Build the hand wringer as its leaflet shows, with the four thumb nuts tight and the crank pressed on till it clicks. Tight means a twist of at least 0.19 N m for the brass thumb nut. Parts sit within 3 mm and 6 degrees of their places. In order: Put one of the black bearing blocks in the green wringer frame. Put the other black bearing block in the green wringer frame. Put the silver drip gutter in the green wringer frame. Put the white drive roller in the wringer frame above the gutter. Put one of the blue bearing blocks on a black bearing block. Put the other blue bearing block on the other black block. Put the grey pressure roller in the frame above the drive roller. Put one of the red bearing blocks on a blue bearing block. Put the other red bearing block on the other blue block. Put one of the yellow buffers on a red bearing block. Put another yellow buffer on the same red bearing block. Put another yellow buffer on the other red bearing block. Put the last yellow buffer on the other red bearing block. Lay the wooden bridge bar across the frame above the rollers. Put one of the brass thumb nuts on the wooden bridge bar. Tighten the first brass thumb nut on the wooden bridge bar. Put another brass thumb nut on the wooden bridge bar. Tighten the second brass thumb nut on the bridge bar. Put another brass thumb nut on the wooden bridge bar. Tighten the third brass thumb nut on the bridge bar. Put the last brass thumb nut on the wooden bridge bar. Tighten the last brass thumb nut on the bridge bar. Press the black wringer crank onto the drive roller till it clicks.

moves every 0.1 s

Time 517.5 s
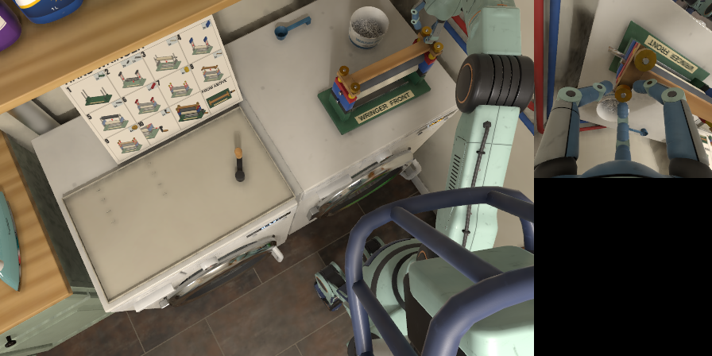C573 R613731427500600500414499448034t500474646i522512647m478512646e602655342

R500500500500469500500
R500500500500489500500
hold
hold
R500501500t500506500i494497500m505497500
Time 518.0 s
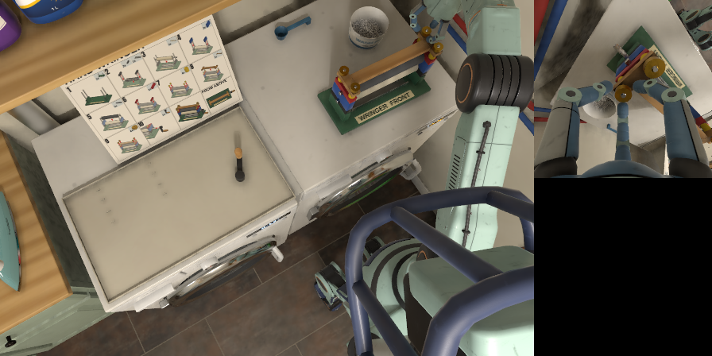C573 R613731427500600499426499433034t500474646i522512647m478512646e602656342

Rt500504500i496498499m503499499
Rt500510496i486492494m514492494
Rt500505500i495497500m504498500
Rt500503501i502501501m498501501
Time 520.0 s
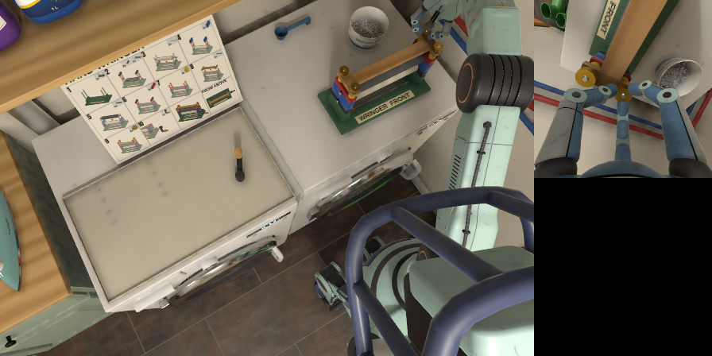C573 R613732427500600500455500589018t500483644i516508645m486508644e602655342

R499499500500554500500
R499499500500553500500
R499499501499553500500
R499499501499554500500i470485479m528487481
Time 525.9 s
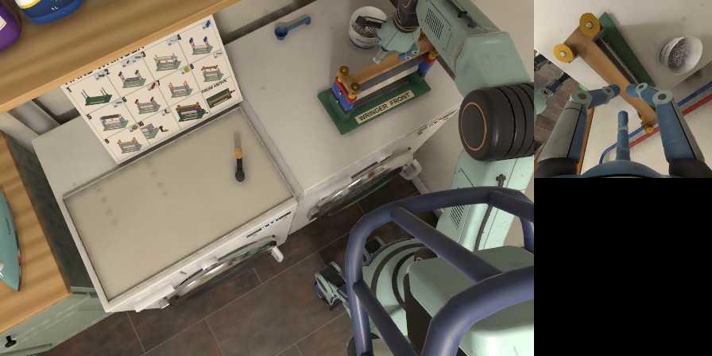C573 R578721401498599514562490578032t500486646i512507646m461522647e588629312

R475498481503475497500
R476498482503475497500
R476497482503475497500
R475497482503475496500
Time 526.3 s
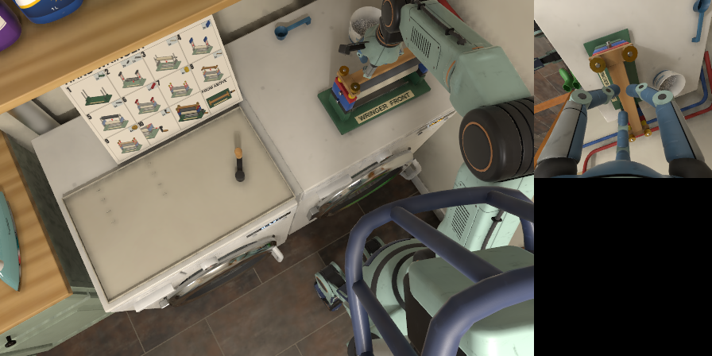C573 R568720394497598518532484594032t500486646i512507646m461522647e586625304

R475498481504475496500
R475499481504475496500
R476500482503476495500
R476503482503476495500
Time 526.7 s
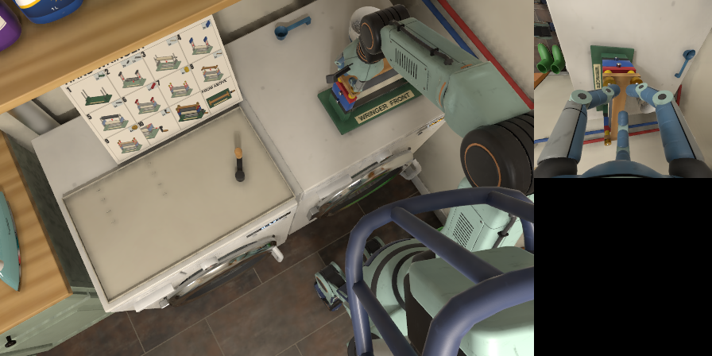C573 R556720385497597523489477597032t500486646i512507646m461522647e585623297

R476505482503476495500
R476507482504475495500
R476508482504475494500
R477510483504475494500
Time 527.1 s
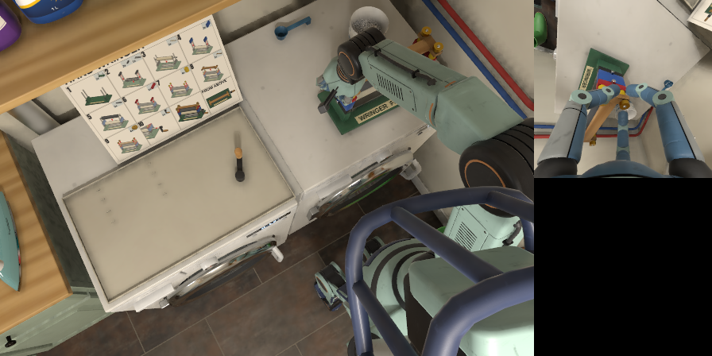C573 R545723377496596527452474584032t500486646i512507646m461522647e584621293

R478513484503476494500
R478515484503476494500
R478515484504476494500
R478515483504476493500
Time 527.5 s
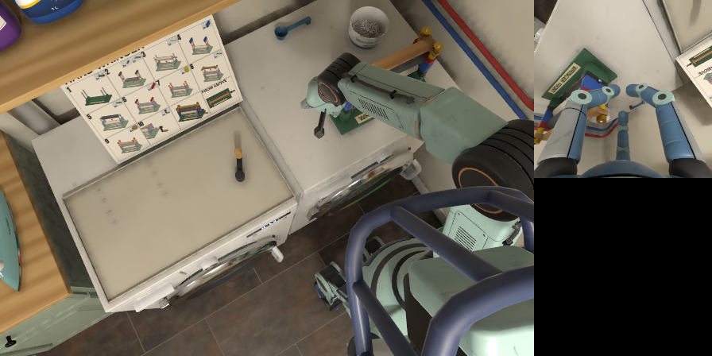C573 R536729370495595531423477559032t500486646i512507646m461522647e581622292

R479515483504476493500
R479515484504476493500
R479515485504476492500
R478515484504476492500
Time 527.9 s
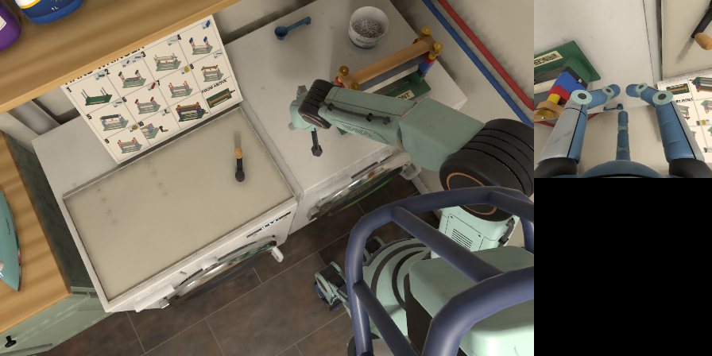C573 R526736363494594535405485526032t500486646i512507646m461522647e577622292

R478515484504476492500
R479515484504477492500
R479515484504477491500
R478515484505477491500
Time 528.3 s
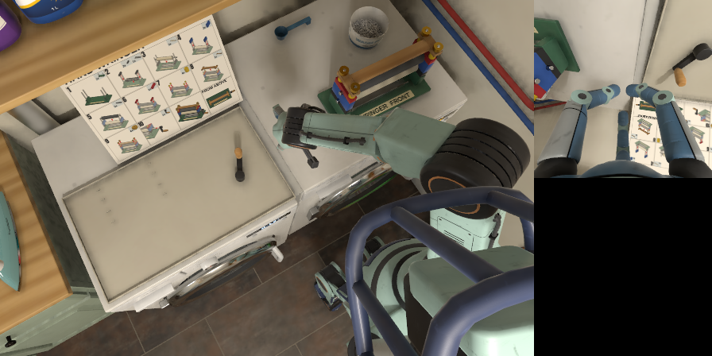C573 R517742356494592539401498490032t500486646i512507646m461522647e571624293

R478515484505477491500
R479515484504477491500
R479516484504477490500
R478515484504477490500
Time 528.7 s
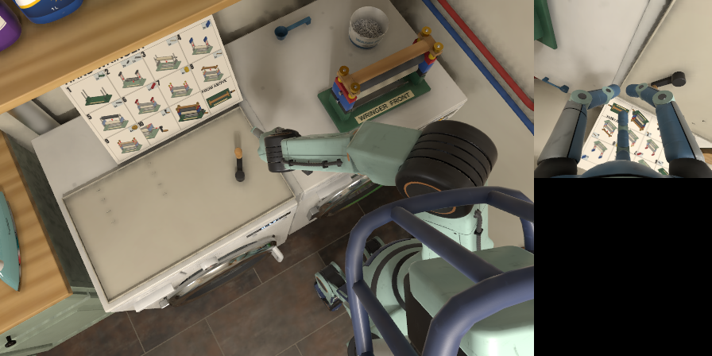C573 R509748350493590542408511461032t500486646i512507646m461522647e564628294

R478515484505477490500
R478515484505477489500
R478516484505477489500
R478516484504478489500
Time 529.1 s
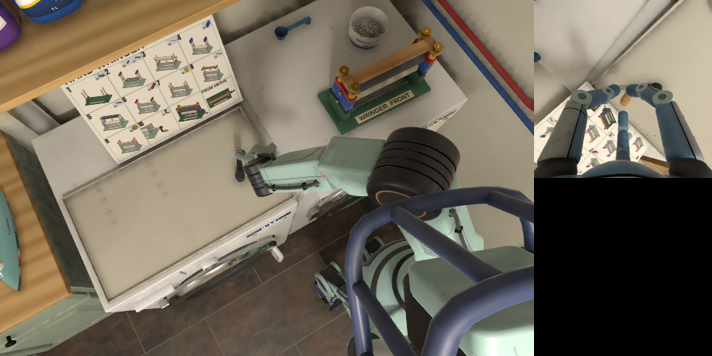C573 R498756343493588547434531432032t500486646i512507646m461522647e554632293

R479516484504478489500
R480517485505478489500
R485517489504484492500
R490516492502490495500
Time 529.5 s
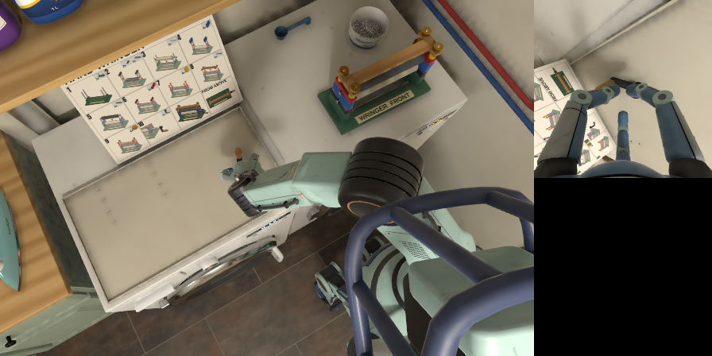C573 R490763337492586550460543419032t500486646i512507646m461522647e545638292

R495509496501495498500
hold
R500500500
hold
hold
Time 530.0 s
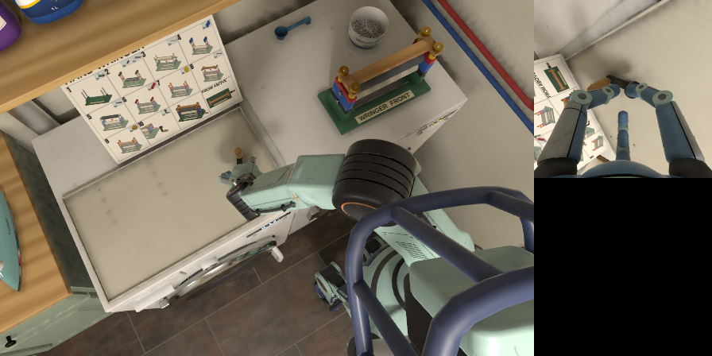C573 R489765336492586550463544418032t500486646i512507646m461522647e543639292

R501512504499499500500
R502524507499498500500
R501525506
R500519502
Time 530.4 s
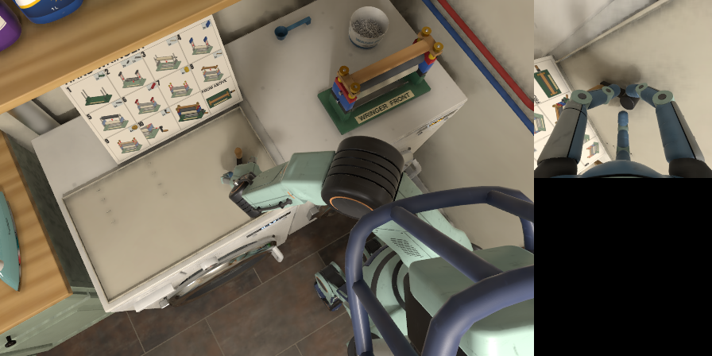C573 R490771338491587549464543417032t500486646i512507646m461522647e539643295

R500510500
hold
R500500500
hold
Rt500503500i498499500m505497500
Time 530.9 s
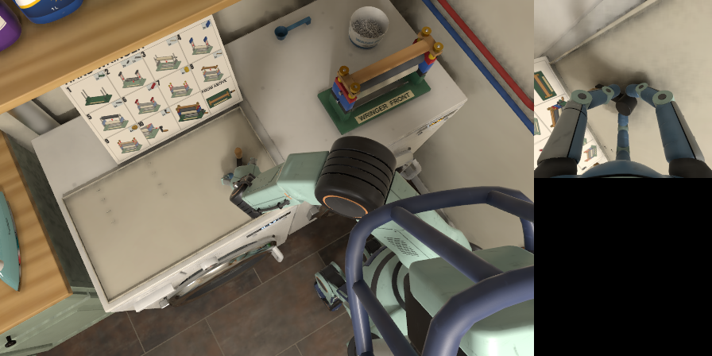C573 R490775338491587549464543417032t500486646i512507646m461522647e538645296

Rm510494500
Rt500502500i498499500m510494500
Ri499499500m511494500
Rm511494500
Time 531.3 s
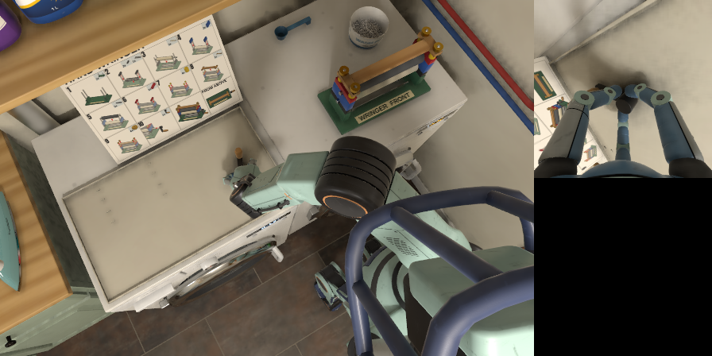C573 R490775338491587549464543417021t500489646i510506647m471517647e538645296

Rt500502499i497499499m502499499
hold
hold
R500499500
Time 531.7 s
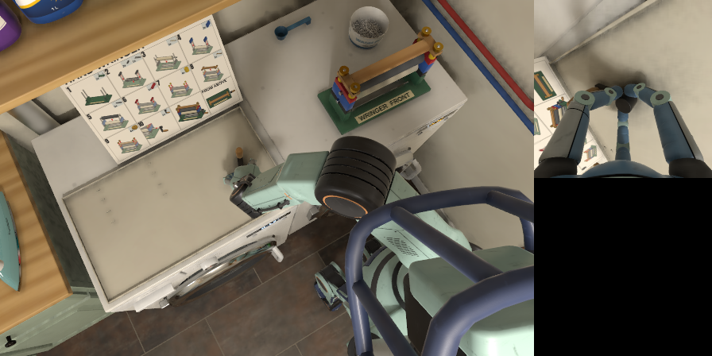C573 R490775338491587549464543417020t500491646i510505647m471517647e538645296

R500495501
R499490502
R497488503502505500500
R494488503505509500500
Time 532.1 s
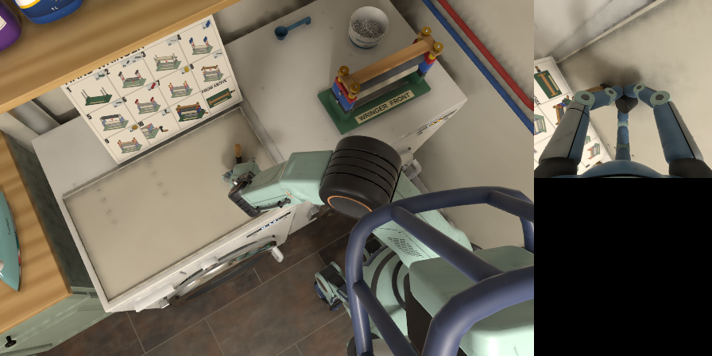C573 R489771339492586550461544419020t500491646i510505647m471517647e539644295

R493489504506511500500
R492488505507512501500
R494488507507512500500
R495489507506511500500i499500499
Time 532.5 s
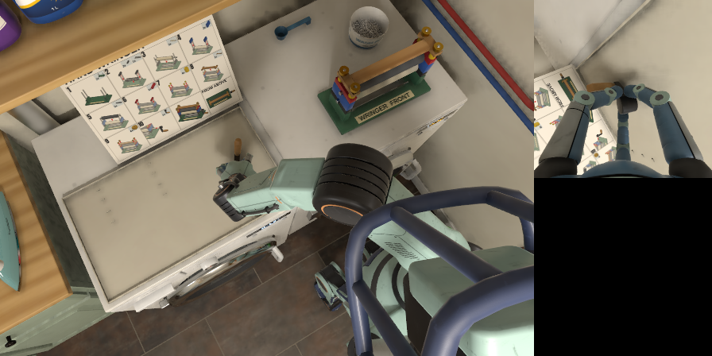C573 R487767341500582558450550429020t500491646i509505646m470517647e536645293

R497493505m502498499
R499498502501502500500i499500499
hold
hold
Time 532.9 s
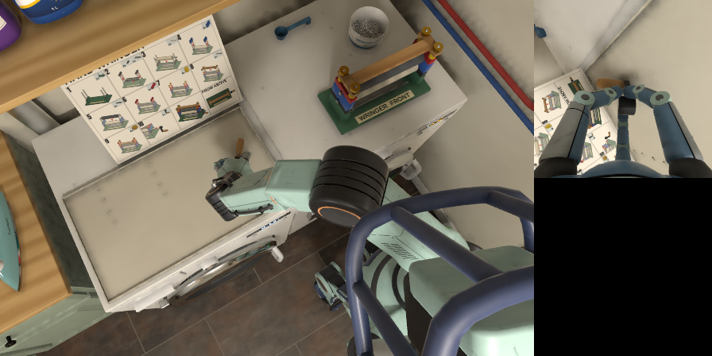C573 R486765343505579561444553436018t500491646i508505645m471517646e535646292

hold
R500500501496500500500
R500499501491500501500
R500499502489500501500
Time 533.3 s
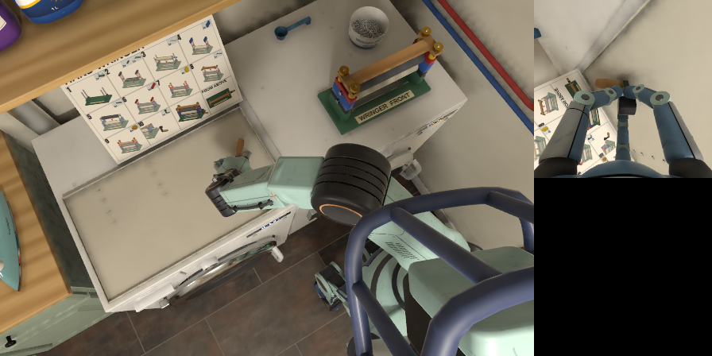C573 R486765343505582558444550434018t500491646i508505645m471517646e537645293

R500499502490500501500
R500499501493500501500m501499500
Rt500501500
hold
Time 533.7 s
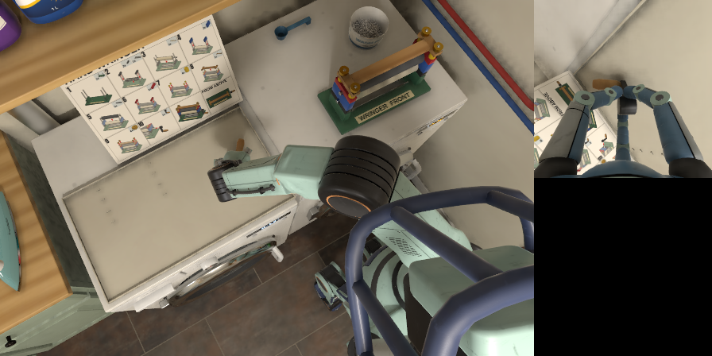C573 R486764343504588547443541428018t500491646i508505645m471516646e539644295

hold
Rm502499500
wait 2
Rt500504498i495497498m506497498
Rt500508495i490494494m512493496
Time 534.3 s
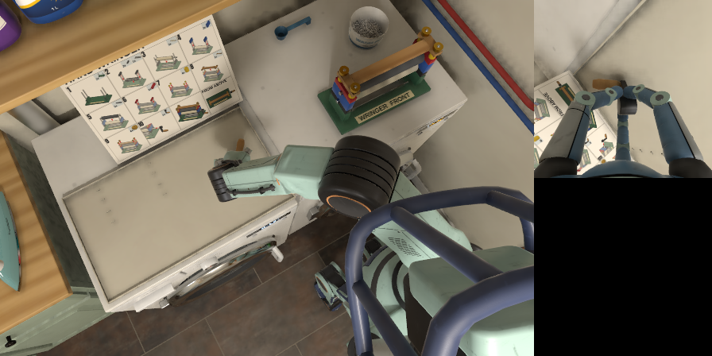C573 R486764343504588547443541428017t500491646i507504645m471516646e539644295

Rt500511493i486492491m516491494
R501498500t500510494
R508487500
R518477501499501501500
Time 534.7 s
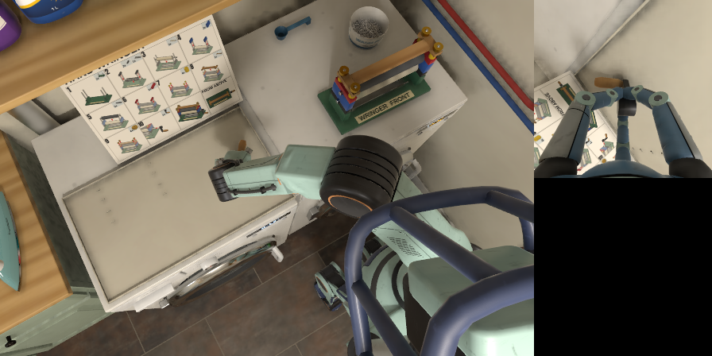C573 R486764343504588547444541428012t500493644i506503644m474515646e540642295

R533476502497504503500
R546483503496506504500
R552489503495507504500
R553491503495508504500
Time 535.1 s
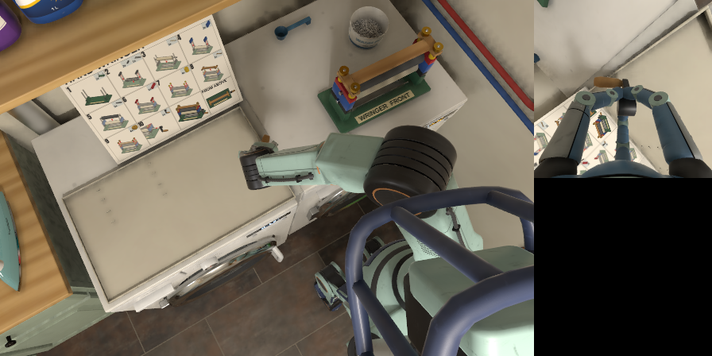C573 R505754344502591542436533431012t500493644i506503644m474515645e556631294

R553492504495508504500
R554493504495508504500
R554493503495508504500
R553492503495508504500
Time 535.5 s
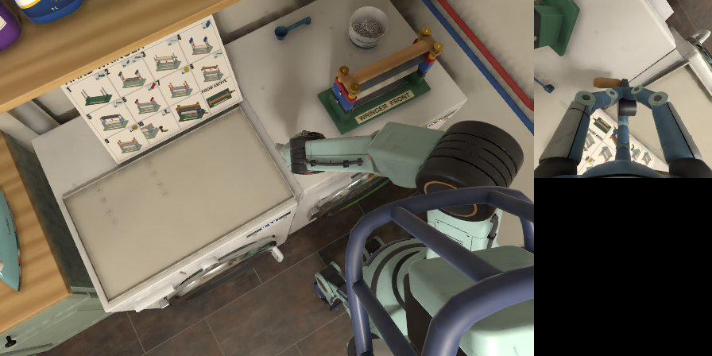C573 R525752346500593536427525436012t500493644i505503644m474515645e572624292

R554492503494508504500
R553493504494507503500
R552494506495507503500
R552494508495508503500
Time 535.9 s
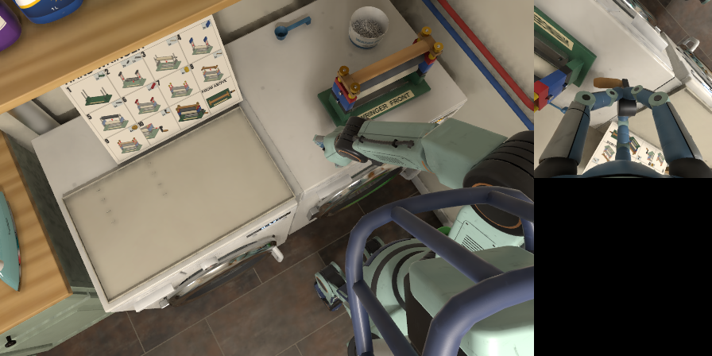C573 R552748347497596528418514444012t500493644i505503644m474515645e585620286

R551495512495508502500
R551497517494508502500
R549500523494508502500
R548502527495508502500
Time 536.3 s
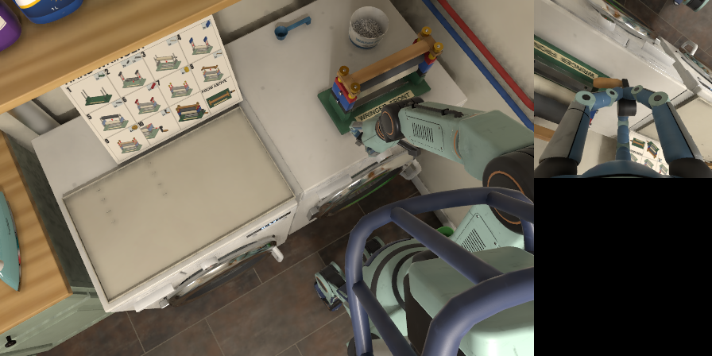C573 R574747354495598520412505454012t500493644i505503644m474515645e589619287

R546502528495507502500
R546502529494507502500
R546502529494508502500
R546503529495508501500
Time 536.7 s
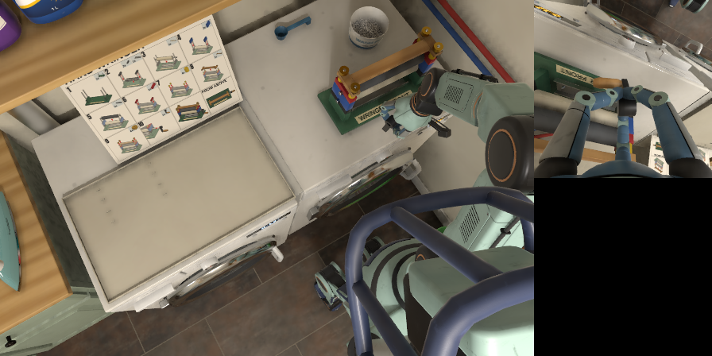C573 R591748365493599513407498462012t500493644i505503644m474515645e593623299

R546503529495508501500
R546503529494508501500
R546502529494508501500
R545502529495508501500
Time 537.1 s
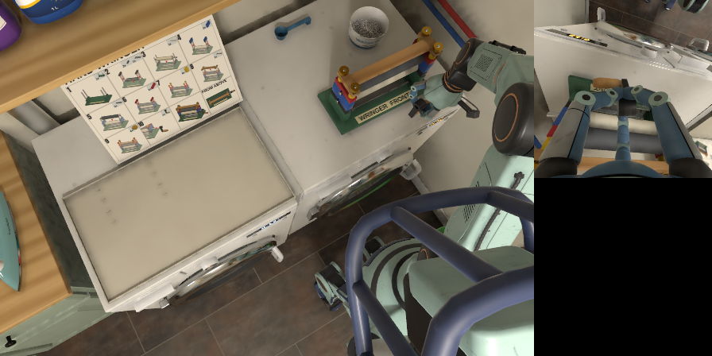C573 R614749379491600504403492476012t500493644i505503644m474515645e601629313

R546502529495508501500
R546503528495508501500
R544505531496506500500
R539507535497504500500
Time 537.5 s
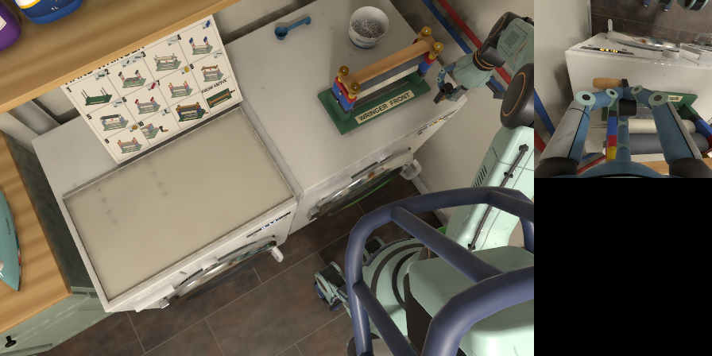C573 R631750390489599498402489487012t500493644i505503644m474515645e612640326

R526512540
R513516544
R500518542
R492517536
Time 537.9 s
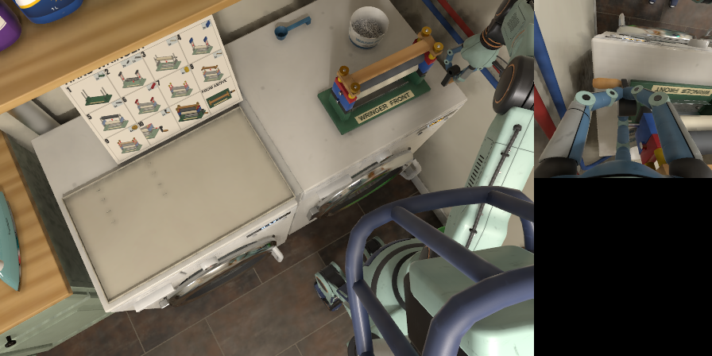C573 R641755407489599495401488489012t500493644i505503644m474515645e618656339

R490514527
R491510519
R494505511
hold
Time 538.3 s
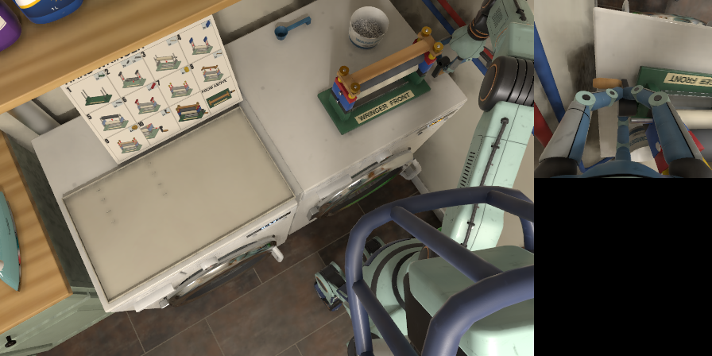C573 R637761418489599496401489489012t500493644i505503644m474515645e618664345

R500500500
hold
hold
hold
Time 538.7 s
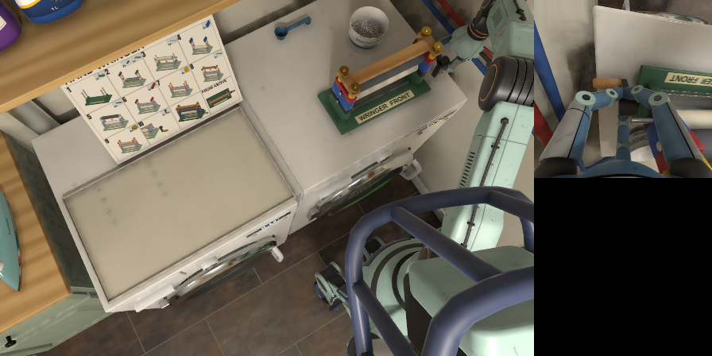C573 R638761418489599496401489489012t500493644i505503644m474515645e618664345

R498501507501501503500
R497502514502501506500
R495502516502501505500
R493501514
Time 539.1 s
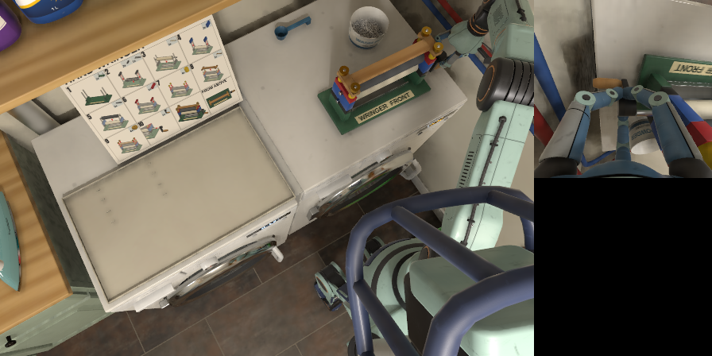C573 R636762423483599499402483490012t500493644i505503644m474515645e619669347

R493500511
R495500508
R498500505
hold
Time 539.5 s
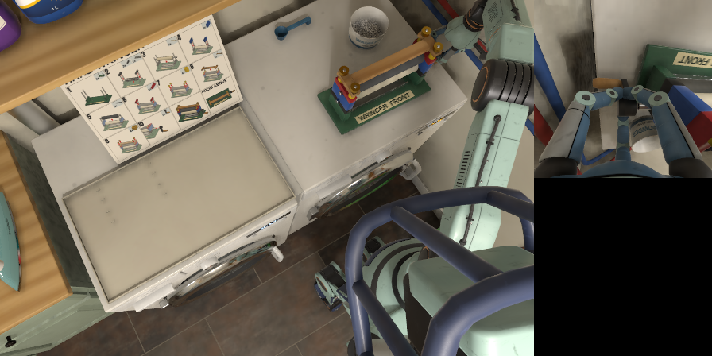C573 R634762427483599499402483490012t500493644i505503644m474515645e619672349

R499500499
R497499498
R496499498
R496500498
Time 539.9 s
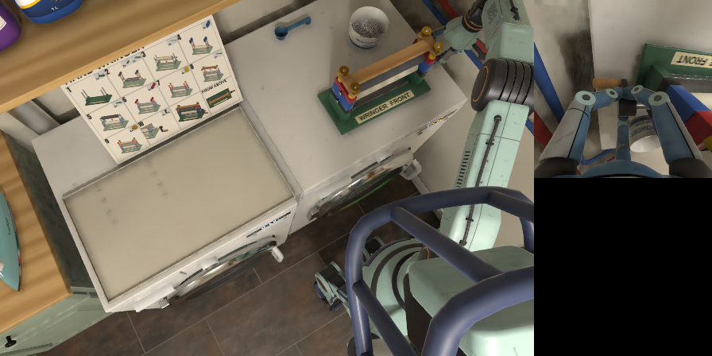C573 R633762426483599499402483490012t500493644i505503644m474515645e618671348

R495500497
R495500497
R496499498m514493495
hold
